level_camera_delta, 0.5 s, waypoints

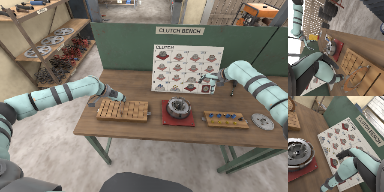R 350 486 512, 0 100 0, -39 0 92, 81, tips 13 -10 103, 18 89 104, 3 90 105. L -132 529 446, 2 90 44, -99 -3 11, 10, tips 12 -24 105, 13 -55 105, 5 -37 62. Base. Head 11 47. Camera 704, 0 74 67, 100 0 0

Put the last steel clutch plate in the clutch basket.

R500500500t500500500i500500500m500500500 L491518509494496497501t500500500i500500500m500500500 B500500500 E500500
